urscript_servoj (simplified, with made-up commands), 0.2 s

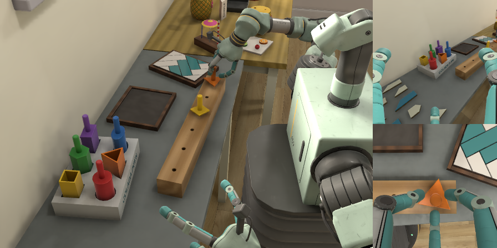R joints 108 116 -97 129 -131 92 -60, 293 -555 121, 46 -12 -88, -65 -73 -24, 37, tips 0 -27 146, 23 13 147, -23 13 147. L joints -32 65 57 143 -75 48 -101, 344 260 302, 63 -77 -15, -69 -63 35, 142, tips 0 82 147, 71 -41 147, -71 -41 147. Torso joints 398. Base. Camera 332 760 943, 4 -77 -64, -100 -4 -2
right: servoj([1.8839, 2.0287, -1.6870, 2.2456, -2.2801, 1.6086, -1.0444])
right: rq_move(188)
right: set_thumb([0.000, -0.027, 0.146])
right: set_index([0.023, 0.013, 0.147])
right: set_middle([-0.023, 0.013, 0.147])
left: servoj([-0.5607, 1.1331, 1.0014, 2.4970, -1.3154, 0.8314, -1.7625])
left: rq_move(0)
left: set_thumb([0.000, 0.082, 0.147])
left: set_index([0.071, -0.041, 0.147])
left: set_middle([-0.071, -0.041, 0.147])
set_torso([0.398])
set_base([0.000, 0.000, 0.0000])

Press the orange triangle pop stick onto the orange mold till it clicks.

right: servoj([1.8863, 2.0257, -1.7461, 2.2387, -2.2955, 1.5503, -1.0127])
right: rq_move(189)
right: set_thumb([0.000, -0.026, 0.147])
right: set_index([0.023, 0.012, 0.147])
right: set_middle([-0.023, 0.014, 0.147])
left: servoj([-0.5613, 1.1315, 0.9999, 2.4972, -1.3153, 0.8309, -1.7637])
set_base([0.000, 0.000, 0.0001])
